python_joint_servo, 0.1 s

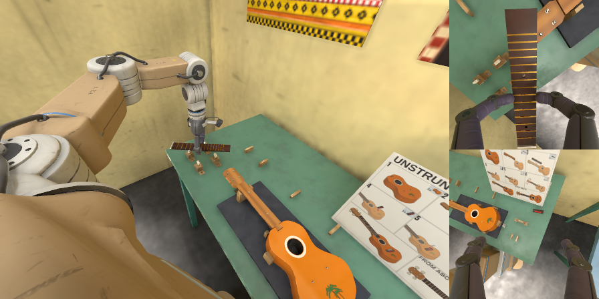R joints 38 118 -1 144 -64 33 -122, 261 -373 379, 39 20 -90, 10 -98 -17, 126, tips 0 -74 146, 0 74 147. L joints 91 57 -96 70 -85 2 141, 407 498 154, 0 1 -100, -78 -62 -1, 31, tips 0 25 130, 0 -23 130. Torso joints 618. Base. Head 43 42. Camera 75 58 641, 54 50 -68, 68 -73 0
right.servo_j([0.667, 2.058, -0.019, 2.515, -1.120, 0.584, -2.128])
right.gripper.move(0.126)
right.move_thumb(0.000, -0.074, 0.146)
right.move_index(0.000, 0.074, 0.147)
left.servo_j([1.583, 0.991, -1.676, 1.217, -1.477, 0.027, 2.467])
left.gripper.move(0.031)
left.move_thumb(0.000, 0.025, 0.130)
left.move_index(0.000, -0.023, 0.130)
torso.move(0.618)
base.move(0.000, 0.000, 0.000)
head.move(0.753, 0.742)

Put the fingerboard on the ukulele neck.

right.servo_j([0.663, 2.062, -0.017, 2.511, -1.116, 0.587, -2.130])
left.servo_j([1.761, 0.936, -1.887, 1.468, -1.416, 0.115, 2.579])
left.gripper.move(0.017)
left.move_thumb(0.000, 0.022, 0.129)
left.move_index(0.000, -0.017, 0.128)
torso.move(0.617)
